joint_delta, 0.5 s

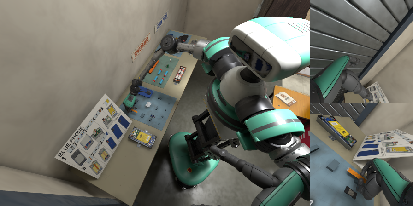R joints 79 49 -125 72 -6 18 74, 528 -261 30, 18 4 -98, 55 82 14, 1, tips 18 34 106, 19 56 107, 7 45 65, -10 41 58, -22 41 52. L joints 82 111 -22 132 96 -68 109, 333 321 686, 73 -55 -40, -62 -79 -3, 96, tips 15 12 123, 21 -106 124, 4 -106 125, -13 -107 122, -28 -104 102. Torso joints 426. Base. Camera 431 342 1000, -8 -55 -83, -98 17 -2

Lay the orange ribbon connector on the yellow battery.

R254599796761459258315499t500502499i501497498m500500500r500500500l500500500 L499499500499499500500500t500500500 B500500500
